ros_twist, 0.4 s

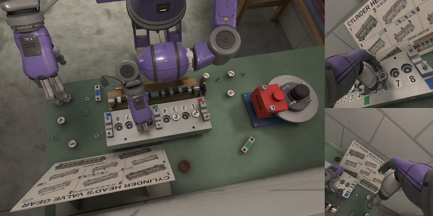R 426 -330 393, -1 -1 -100, 100 -1 -1, 94, tips 15 -9 124, 23 99 126, 6 103 125, -9 40 66. L 471 -166 120, 1 0 -100, -98 -19 -1, 36, tips 15 -21 124, 24 -73 125, 7 -73 125, -10 -40 65. Base. Camera 720 -148 868, -35 9 -93, 18 98 3

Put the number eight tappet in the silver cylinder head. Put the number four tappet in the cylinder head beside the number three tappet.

right_twist: {linear: {x: -0.018, y: -0.065, z: -0.138}, angular: {x: -0.12, y: 0.02, z: -0.22}}
right_gripper: {position: 0.056}
right_thumb: {thumb_x: 0.000, thumb_y: 0.040, thumb_z: 0.001}
right_index: {index_x: 0.001, index_y: -0.036, index_z: 0.000}
right_middle: {middle_x: 0.000, middle_y: -0.038, middle_z: 0.000}
right_ring: {ring_x: 0.000, ring_y: 0.000, ring_z: 0.000}
left_twist: {linear: {x: -0.034, y: 0.157, z: 0.131}, angular: {x: 0.00, y: 0.01, z: -0.30}}
left_gripper: {position: 0.044}
left_thumb: {thumb_x: -0.001, thumb_y: 0.010, thumb_z: 0.001}
left_index: {index_x: 0.000, index_y: -0.010, index_z: 0.000}
left_middle: {middle_x: 0.000, middle_y: -0.010, middle_z: 0.000}
left_ring: {ring_x: 0.000, ring_y: 0.000, ring_z: 0.000}
cmd_vel: {linear: {x: 0.000, y: 0.000}, angular: {z: 0.000}}
